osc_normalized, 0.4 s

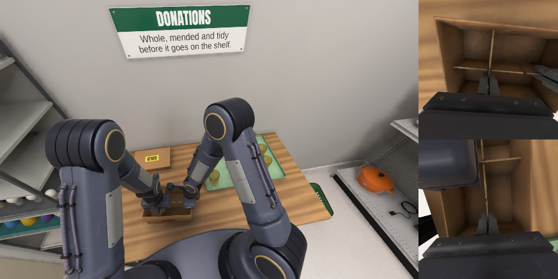R 342 15 58, 6 25 -97, 98 -22 0, 2. L 342 126 59, 0 0 -100, -22 -98 0, 2. Base. Head -15 47. Camera 50 -21 800, 65 -18 -74, -26 -96 0

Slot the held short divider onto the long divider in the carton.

[0.001, 0.003, 0.002, 0.000, 0.000, 0.000, 0.45, 0.002, -0.005, -0.005, -0.004, -0.010, 0.000, 0.46, 0.000, 0.000, 0.000, 0.000, 0.000]
